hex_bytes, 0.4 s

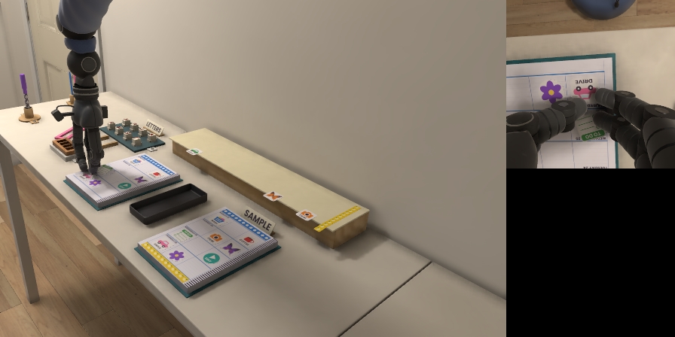R -396 542 1070, -1 99 -10, -59 8 80, 8, tips 0 -16 177, 15 14 178, -15 14 178. Camera 530, 2 44 90, 100 -5 0

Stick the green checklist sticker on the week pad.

8158138017DC8269CAF24800800800800800800800800800
